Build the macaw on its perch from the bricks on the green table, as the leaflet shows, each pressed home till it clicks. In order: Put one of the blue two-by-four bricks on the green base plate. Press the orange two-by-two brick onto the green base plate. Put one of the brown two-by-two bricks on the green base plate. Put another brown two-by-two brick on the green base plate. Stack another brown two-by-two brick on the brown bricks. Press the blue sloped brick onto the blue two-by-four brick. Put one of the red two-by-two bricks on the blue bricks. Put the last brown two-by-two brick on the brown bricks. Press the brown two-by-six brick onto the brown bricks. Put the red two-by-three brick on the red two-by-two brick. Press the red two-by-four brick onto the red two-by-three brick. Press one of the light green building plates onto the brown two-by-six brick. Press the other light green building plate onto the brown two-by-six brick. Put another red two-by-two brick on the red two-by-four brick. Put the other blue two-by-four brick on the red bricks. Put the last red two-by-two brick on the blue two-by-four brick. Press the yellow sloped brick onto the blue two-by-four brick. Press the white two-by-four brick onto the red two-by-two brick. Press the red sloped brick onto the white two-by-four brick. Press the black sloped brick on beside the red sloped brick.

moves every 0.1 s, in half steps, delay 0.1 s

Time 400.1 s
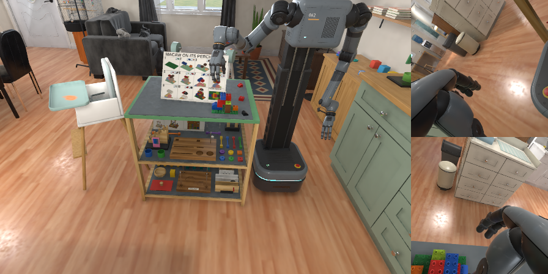C536 R524621563523597507449518416077t517500623i528593625m506594625r487540567e571602652 L724744601514597481553509584096t517513622i529394623m506393625r482393621e737612644

R536522485544568513500
R536534499535566524500
R534542514525564535500
R533548530515558540500
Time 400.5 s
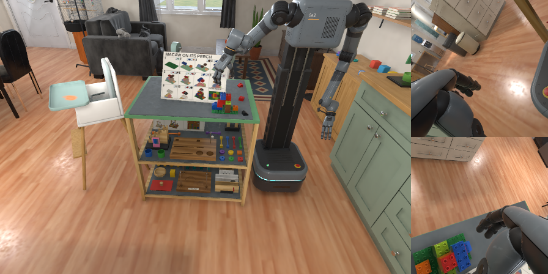C536 R531627562519595523414528458077t517500623i528593625m506594625r487540567e563602645 L724744601514597481553509584096t517513622i529394623m506393625r482393621e737612644

R534550543504554543500
R544550551494550539500
R555548556486546534500
R571544552482542522500e568502550
